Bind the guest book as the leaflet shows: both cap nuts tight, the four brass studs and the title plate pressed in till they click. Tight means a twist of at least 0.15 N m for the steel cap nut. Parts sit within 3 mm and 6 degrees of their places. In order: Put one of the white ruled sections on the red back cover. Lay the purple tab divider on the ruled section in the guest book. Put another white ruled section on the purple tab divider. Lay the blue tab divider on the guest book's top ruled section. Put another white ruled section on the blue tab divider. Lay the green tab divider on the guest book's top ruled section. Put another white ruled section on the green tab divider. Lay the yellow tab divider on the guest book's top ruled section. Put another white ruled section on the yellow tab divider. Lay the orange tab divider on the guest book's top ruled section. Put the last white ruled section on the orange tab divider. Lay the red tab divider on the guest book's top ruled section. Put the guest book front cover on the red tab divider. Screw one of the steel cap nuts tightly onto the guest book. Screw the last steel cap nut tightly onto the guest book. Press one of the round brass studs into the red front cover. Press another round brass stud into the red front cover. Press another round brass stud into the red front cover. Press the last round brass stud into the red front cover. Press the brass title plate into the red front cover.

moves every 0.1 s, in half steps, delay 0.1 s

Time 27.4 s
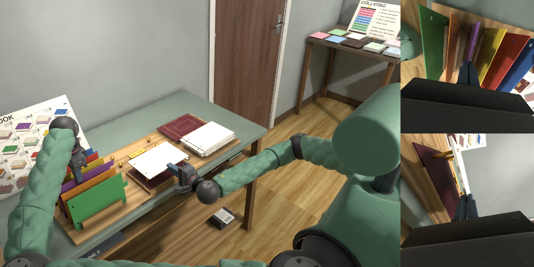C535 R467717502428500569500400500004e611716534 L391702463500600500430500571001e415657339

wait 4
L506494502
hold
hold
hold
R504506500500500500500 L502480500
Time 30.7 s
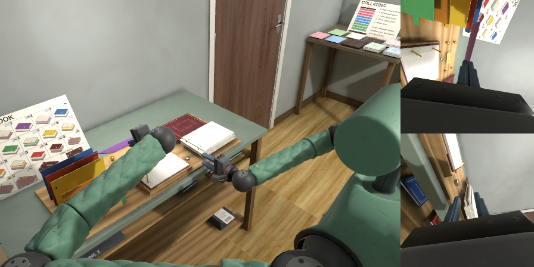C535 R505725526429504570497400503033e654706540 L439677485438547563467412533001e415656337

R584502583e598456494 L556558526526500524500
R579502581504502504500e590460490 L556580528526500524500
R573500573e575460489 L552588531524500525500
R549500547e550476491 L550592529522500523500
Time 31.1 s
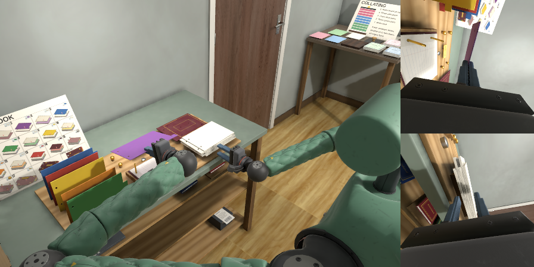C535 R521726543430500571500400500033e676697538 L450690491432523569484403516001e416668348

R526498524 L550590527521500521500
R508498505 L548584525519500517500
L537568522515500513500
L525544514509500509500
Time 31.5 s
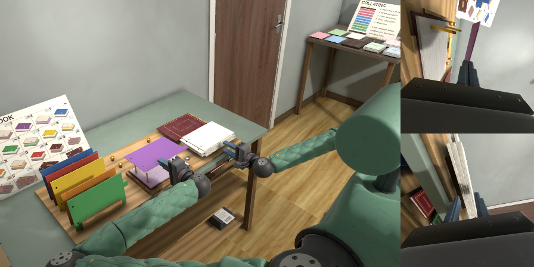C535 R526726549430500571500400500033e684693537 L460708497430504571497400503001e421685359

L512524505
L506508502
hold
hold
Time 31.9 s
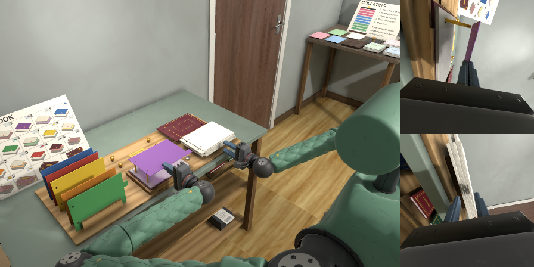C535 R527726549430500571500400500033e684693537 L463713499430500571500400501001e424691363

hold
L500498496502500500500
hold
R498496496
R496496496 L500496498
hold
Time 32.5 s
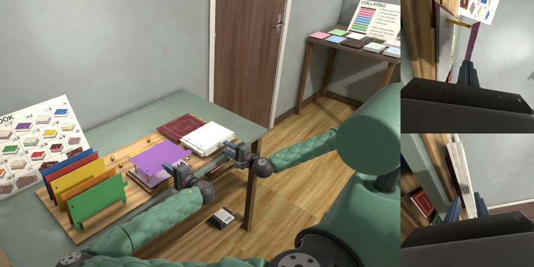C535 R526726548430500571500400500033e684693537 L463714499430500571500400500001e424691363

L500496498
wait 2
R490496507
R477496520 L498500496
R470496528 L496500496
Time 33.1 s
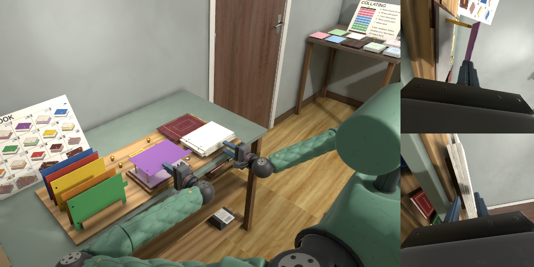C535 R525726549430500571500400500033e683693537 L463713499430500571500400500001e424691363

R468498530502500500496 L496502494
R475498522 L498502496
R487498511 L500506496
R496500502 L502508498
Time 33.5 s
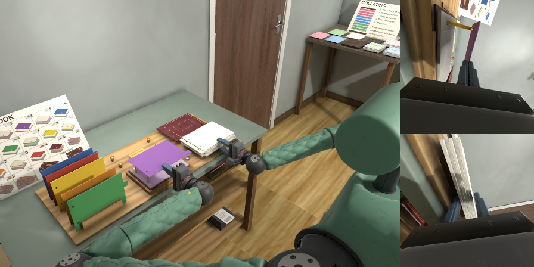C535 R519726555430500571500400499031e678695538 L462714499430500571500400500001e424692362

R500502498 L502510496e502504506
R507502490e494500502 L500508498
R519500479
R524500472
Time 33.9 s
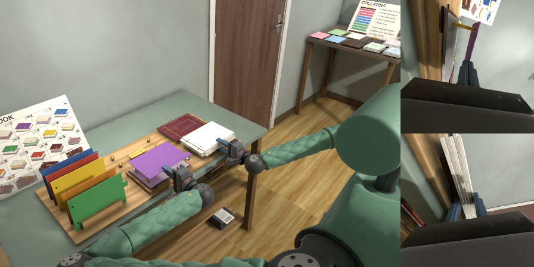C535 R519727555430500571500400499029e678695538 L462717499430500571500400500001e424692363

R526498470
R521498477
R513498483500500500500
R505490492
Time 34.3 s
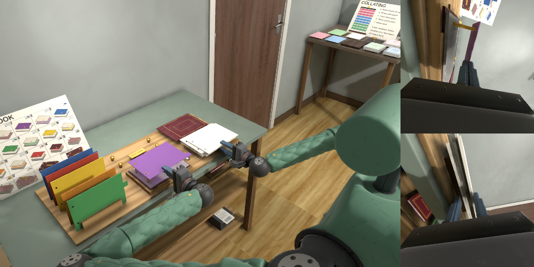C535 R524727550430500571500400499029e681694537 L462717499430500571500400500001e424693363

R504478496
R502476496
hold
R500494496
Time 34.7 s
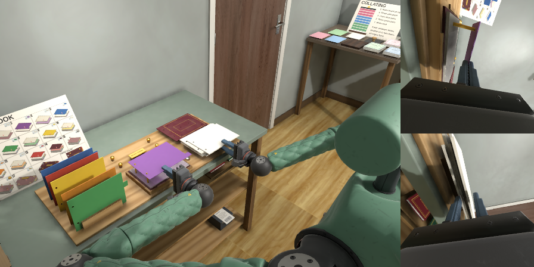C535 R525724550430500571500400500029e682693537 L462717499430500571500400500001e424692363

R500496498500500500472
hold
hold
hold
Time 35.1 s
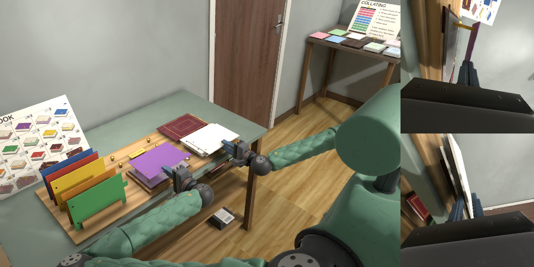C535 R524724550430500571500400500010e682693537 L462717499430500571500400500001e424692363

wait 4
L498498496
L498498494
hold
hold
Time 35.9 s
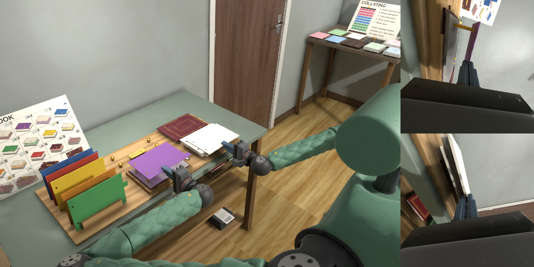C535 R524724550430500571500400500004e682693537 L462717499430500571500400500001e424692362

L500506498498500498500
L500518498496500496500
L500530498493500492500
L500540498493500490500e506516504
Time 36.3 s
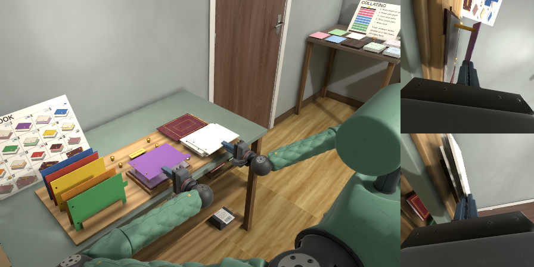C535 R525724550430500571500400500004e682693537 L462718498430501571500400502001e424693362

L500530498495500490500e504510504
L500512498496500494514
L500500496498500498507
L500498496
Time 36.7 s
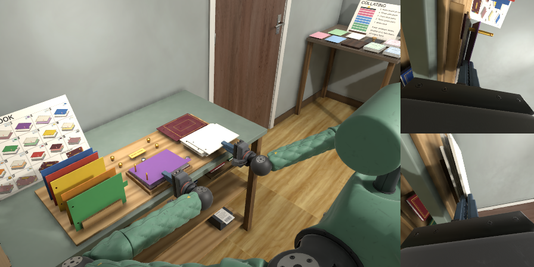C535 R524724550430500571500400500004e682693537 L462725499430508571495400506001e424694362

hold
L502498498
L512496499
L524496498
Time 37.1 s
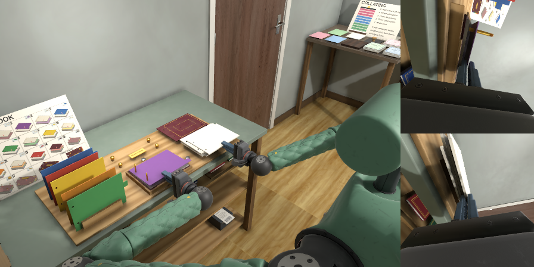C535 R525724550430500571500400500004e682693537 L462725498430508571495400506006e424694362

R500494498 L538494498
R498490496 L544490491
R486478493 L533476478496500496500e501494508
R467464484 L512460463491500491518e489476485
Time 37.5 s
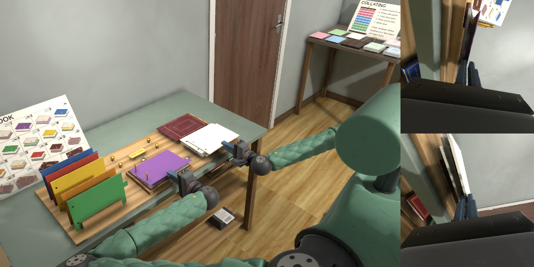C535 R524724550430500571500400500004e682693537 L468724498430508571495400506006e426696365

R440450474 L479440449485500483500e473452452
R423448461e411516522 L454430443478500477500e470438432
R414458447e397526519 L440420442474500476500e467426422
R414470433502502502500e389534513 L440418442474500476500e471422422
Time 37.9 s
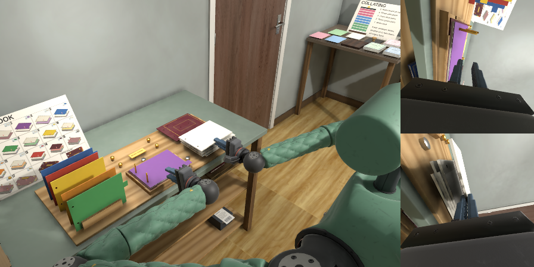C535 R514716545430500571500400500004e671695540 L466714489432523569484403516024e421688356

R415486423e382544506 L442420442474500476500e477422421
R414492417e380544500 L440424444474500474500e481426423
R416498415e381544494 L427446463474500474500e488440435
R414498411e377544488 L411464482472500474500
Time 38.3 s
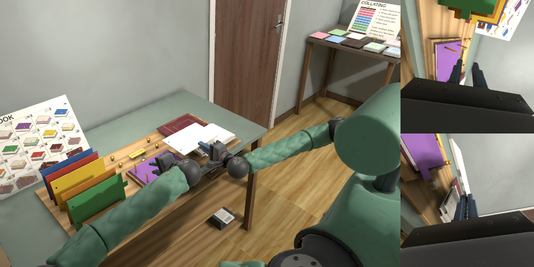C535 R496712531431499572500400499004e649702542 L453698478438547563468412534024e416671340

R414498413e377540482 L398482501470500472500
R418498417e382536478 L392492509472500472500
R425498421500498500500e390532473 L393498515472500472500
R431500428e400530470 L391498515472500472500
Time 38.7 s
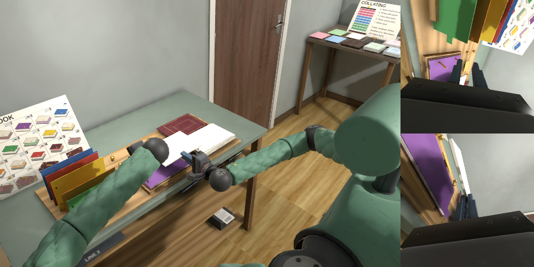C535 R478713514431499572500400499004e624710539 L433694477450569552452428550024e415662332

R448498445e424522475 L393494515470500472500
R468498464e449514481 L397494515472500474500
R485498481e473508490 L395494517472500474500
Re490504495 L395494515472500474500
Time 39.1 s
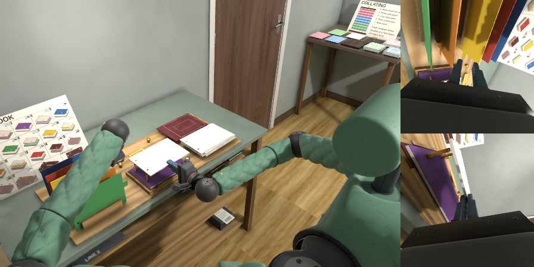C535 R466713502430500572500400499004e608714534 L410694480466587535439451562024e415657336

L393492515470500472500
R504496500 L395492515470500474500
L393492515472498474500
L399492513474498476500
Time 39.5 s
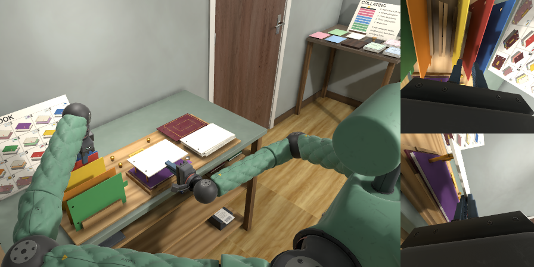C535 R466713501430500571500400499004e607714534 L387693483485597516432478570024e416654350

L420492509479500481500
L448494505485500489500
L476494502492500497500
hold
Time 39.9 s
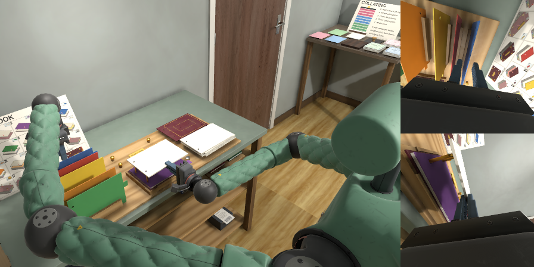C535 R466713501430500571500400500004e607714534 L370693485500600502430499572024e420651368

L502496498
hold
hold
hold
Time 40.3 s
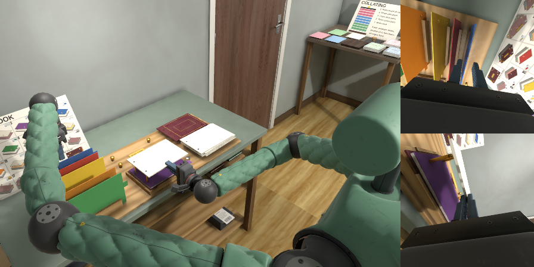C535 R466713501430500571500400499004e607714534 L369693485500600500430500572024e420651369

hold
hold
R504496500 L506494500
R506496502 L506494502
